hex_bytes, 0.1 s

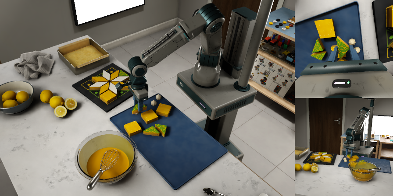R -37 920 966, 0 100 0, -45 0 89, 36. Base. Camera 1004, 0 67 74, 100 -1 0

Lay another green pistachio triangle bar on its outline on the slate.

7E793B8108007FD771B12800800800
